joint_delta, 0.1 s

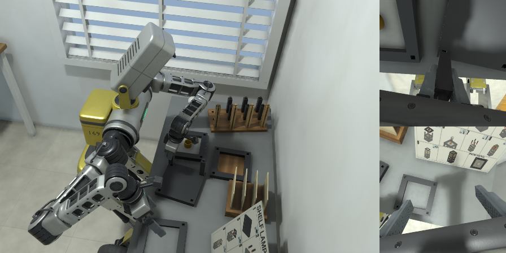R joints 110 116 -62 134 -74 100 -10, 249 -419 332, 50 0 -87, 43 -87 25, 110. L joints 72 20 -89 130 84 -96 -80, 212 33 95, -17 3 -99, -18 -98 0, 21. Torso joints 305. Base. Camera 381 -923 1245, -7 71 -70, 99 14 5

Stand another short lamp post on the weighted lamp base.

L498501498499496501499479 B500500500
